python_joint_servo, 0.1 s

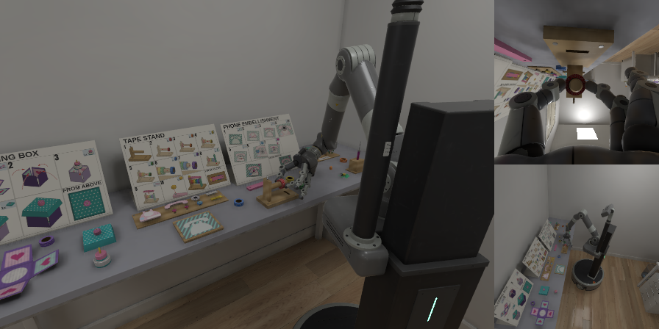R joints -13 33 -13 121 32 94 84, 405 233 75, -38 78 -49, -90 -43 1, 35, tips 0 -32 176, 30 94 177, 0 26 178, -30 94 177. Torso joints 656. Base. Camera -571 516 583, 91 -12 -39, -13 -99 -1
arm.servo_j([-0.230, 0.584, -0.222, 2.115, 0.563, 1.643, 1.464])
arm.gripper.move(0.035)
arm.move_thumb(0.000, -0.032, 0.176)
arm.move_index(0.030, 0.094, 0.177)
arm.move_middle(0.000, 0.026, 0.178)
arm.move_ring(-0.030, 0.094, 0.177)
torso.move(0.656)
base.move(0.000, 0.000, 0.000)

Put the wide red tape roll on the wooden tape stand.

arm.servo_j([-0.272, 0.571, -0.214, 2.139, 0.617, 1.606, 1.485])
arm.gripper.move(0.020)
arm.move_thumb(0.000, -0.027, 0.175)
arm.move_index(0.030, 0.095, 0.176)
arm.move_middle(0.000, 0.017, 0.176)
arm.move_ring(-0.030, 0.094, 0.176)
